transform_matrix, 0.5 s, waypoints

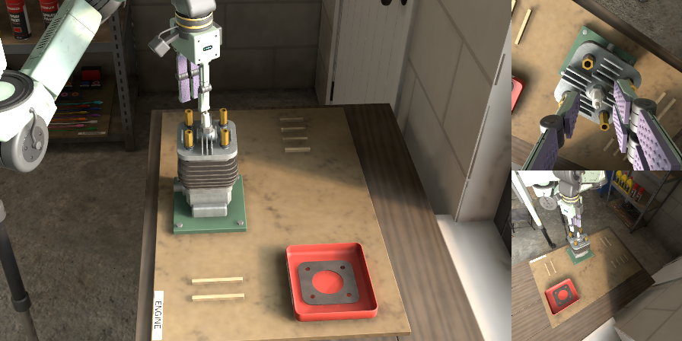R 576 29 297, -1 -1 -100, -51 86 0, 34. Base. Camera 593 -1036 1005, 7 76 -64, 100 -7 2
matrix: -0.859 -0.512 -0.008 0.576 -0.512 0.859 -0.006 0.029 0.010 -0.001 -1.000 0.297; gripper: 0.034
base: 0.000 0.000 0.000

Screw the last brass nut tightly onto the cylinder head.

matrix: -0.859 -0.512 0.000 0.631 -0.512 0.859 -0.004 0.106 0.002 -0.004 -1.000 0.319; gripper: 0.100
